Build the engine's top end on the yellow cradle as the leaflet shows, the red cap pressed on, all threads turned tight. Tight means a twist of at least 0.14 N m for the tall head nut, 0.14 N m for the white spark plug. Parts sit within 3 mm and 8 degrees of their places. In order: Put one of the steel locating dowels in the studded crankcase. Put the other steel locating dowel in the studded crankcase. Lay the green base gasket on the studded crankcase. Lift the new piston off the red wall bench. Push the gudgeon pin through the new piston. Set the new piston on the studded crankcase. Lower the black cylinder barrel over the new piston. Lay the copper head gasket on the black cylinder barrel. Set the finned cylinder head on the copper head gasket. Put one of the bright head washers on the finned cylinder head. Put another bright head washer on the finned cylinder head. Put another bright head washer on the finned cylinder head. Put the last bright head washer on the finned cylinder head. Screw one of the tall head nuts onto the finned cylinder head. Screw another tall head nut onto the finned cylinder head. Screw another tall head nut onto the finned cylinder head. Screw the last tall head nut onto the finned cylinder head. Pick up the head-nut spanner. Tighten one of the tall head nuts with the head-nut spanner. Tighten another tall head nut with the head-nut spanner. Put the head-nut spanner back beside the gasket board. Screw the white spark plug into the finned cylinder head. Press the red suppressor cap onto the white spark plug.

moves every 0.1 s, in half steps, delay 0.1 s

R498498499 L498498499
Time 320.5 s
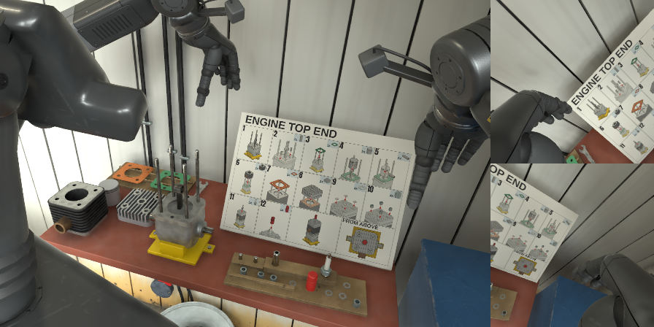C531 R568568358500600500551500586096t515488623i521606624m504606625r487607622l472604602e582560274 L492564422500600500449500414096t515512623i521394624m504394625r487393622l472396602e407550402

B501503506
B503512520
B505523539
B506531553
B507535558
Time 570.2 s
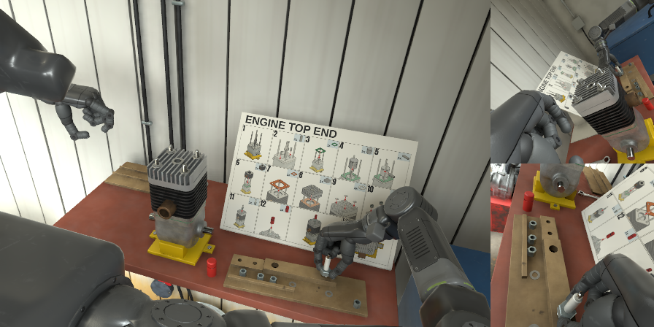C531 R553648389483597481426500568007t515531624i515562626m506544570r490540561l479539556e570599308 L428592424538593500407538498017t517476606i517431608m506457574r490459566l478461560e324576385

R499478498
R497474499m500500497r500501497l500500498
R498476501
R500484500m500500497l500501498
hold
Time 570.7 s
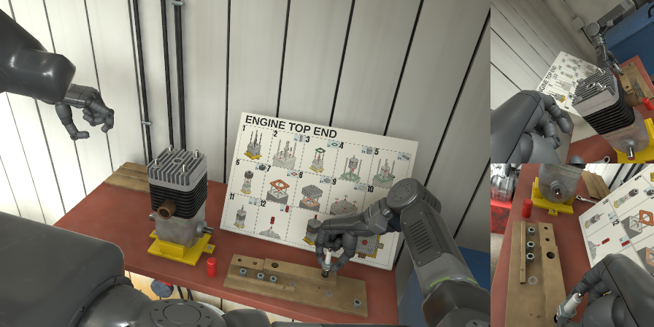C531 R553643389483597482426500568007t515531624i515562626m506544566r490541558l479539553e570598308 L428592424538593500407538498017t517476606i517431608m506457574r490459566l478461560e324576385

Rm500501498r499501499l500501499
hold
hold
Rr500502499l500501499
R497496499
hold
R497498499
R497498499
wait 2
R489496500
R477496502
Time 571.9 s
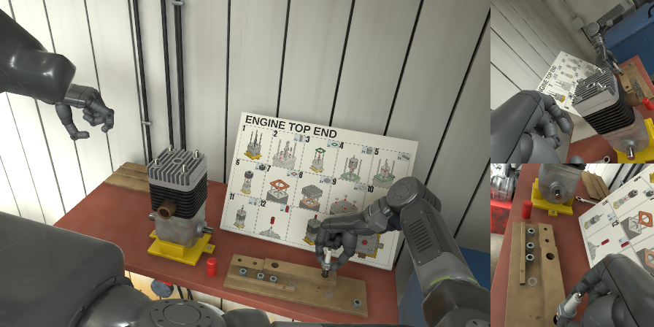C531 R553643389483597481426500568007t515531624i515562626m507545563r490543556l478541551e570598308 L428592424538593500407538498017t517476606i517431608m506457574r490459566l478461560e324576385

R458494508498500501500
R439494513
R421492517e498500518
R413492518498500501500e496500520
R415496517e495504527
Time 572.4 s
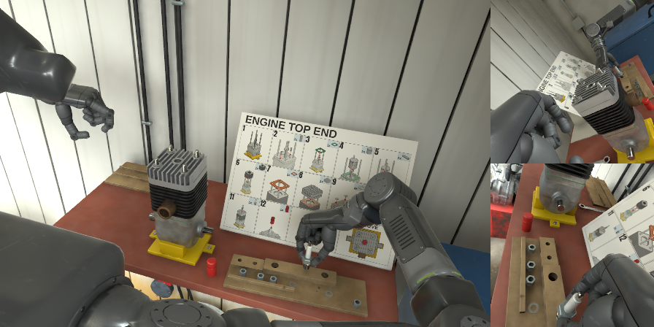C531 R541642392483596480426501568007t515531624i515562626m507545563r490543556l478541551e569599310 L428593424538593500407538498017t517476606i517431608m506457574r490459566l478461560e324576386

R431504514
R460508507500500500500
R485510501
hold
R499502498
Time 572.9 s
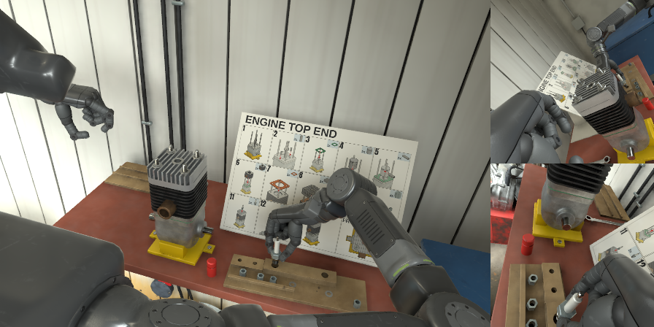C531 R526643395483596479426501568007t515531624i515562626m507545563r490543556l478541551e568600315 L428593424538593500407538498017t517476606i517431608m506457574r490459566l478461560e324576386

R499498498
hold
R499498498
R499502498
R501508497503500501500
R501510497
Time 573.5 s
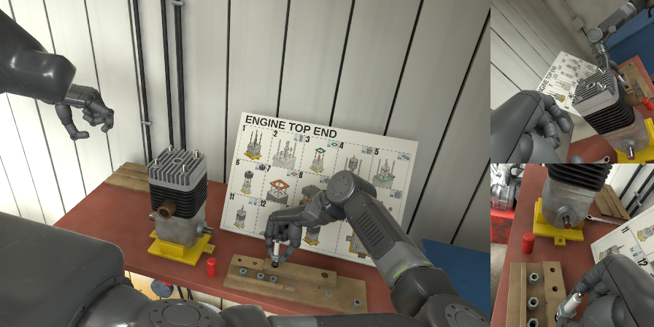C531 R526645395482596479426501567007t515531624i515562626m507545563r490543556l478541551e568600315 L428592424538593500407538498017t517476606i517431608m506457574r490459566l478461560e324576386

R499508498503500501500
hold
R499500498
hold
hold
R499502498
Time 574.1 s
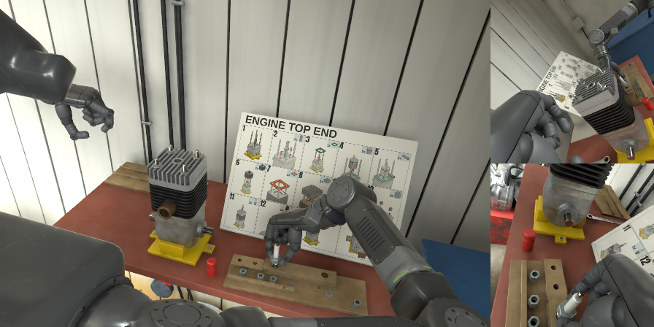C531 R526646395482596481426499567007t515531624i515562626m507545563r490543556l478541551e568601314 L428593424538593500407538498017t517476606i517431608m506457574r490459566l478461560e324576386

R499506498
R499508498
R499506498
hold
Rt502510497i502490496
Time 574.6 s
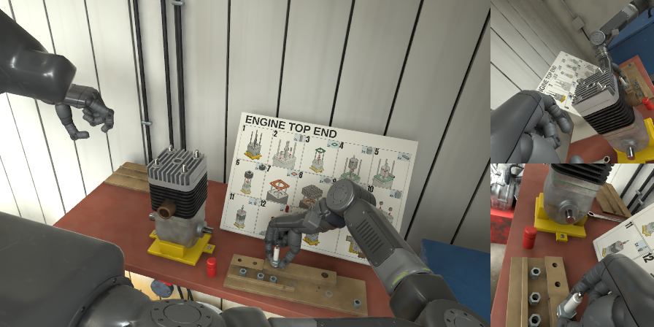C531 R526648395482596481426499567007t515531624i515562626m507545563r490543556l478541551e568602314 L428593424538593500407538498017t517476606i517431608m506457574r490459566l478461560e324576386

Rt500504499i500497499
Rt500499500i500501500
Ri500501500
Rt500498500i500502500
Rt500498500i500502500
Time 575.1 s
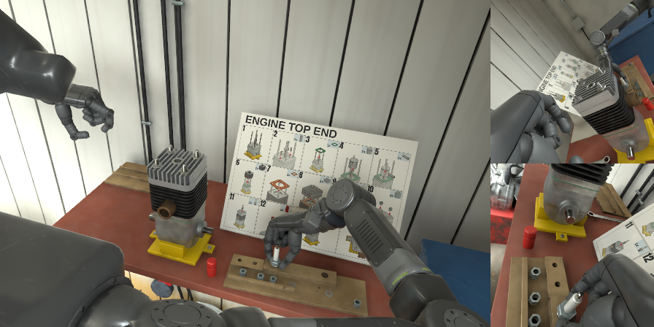C531 R526648395482596481426499567010t515529624i515564625m507545563r490543556l478541551e568602314 L428593424538593500407538498017t517476606i517431608m506457574r490459566l478461560e324576386

Rt500494500i500506500m500500502r500499501l500499501
Rt500495500m500501504r500500503l501498503
Rm500498507r500499504l501498505
Rm500498508r500498507
Rm500499506
